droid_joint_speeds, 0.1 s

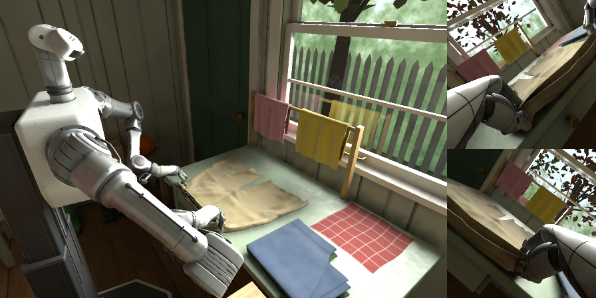R joints 44 52 -108 121 -38 -71 113, 462 -114 837, 39 13 -91, 87 29 41, 0, tips 19 53 131, 28 63 137, 7 59 135, -11 52 131. L joints 38 61 -113 127 -45 -78 119, 407 197 837, 40 -6 -92, -90 16 -40, 0, tips 20 -55 129, 22 -68 137, 5 -60 134, -11 -57 132. Torso joints 797. Base. Camera 184 -872 1598, 34 82 -46, 92 -40 -2

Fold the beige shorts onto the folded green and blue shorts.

[0.01, -0.01, 0.00, -0.02, 0.02, 0.01, 0.00, 1.00, 0.000, 0.000, 0.000, 0.000, 0.000, 0.000, 0.000, 0.000, 0.000, 0.000, 0.000, 0.000, 0.01, 0.00, 0.01, -0.01, 0.01, 0.02, 0.01, 1.00, 0.000, 0.000, 0.000, 0.000, 0.000, 0.000, 0.000, 0.000, 0.000, 0.000, 0.000, 0.000, 0.000, 0.000, 0.000, 0.00]
